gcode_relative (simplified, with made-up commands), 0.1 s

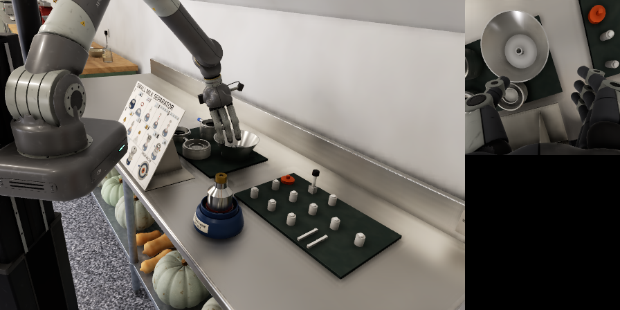R 379 519 165, 24 14 -96, 36 -93 -5, 129, tips 0 -77 176, 30 75 178, 0 75 178, -30 76 178. Base. Camera 489 -637 620, -6 90 -44, 99 9 6

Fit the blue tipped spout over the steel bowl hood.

G91 G1 X-5.3 Y22.2 Z-1.4 A0.4 B-0.8 C8.3 S129.4
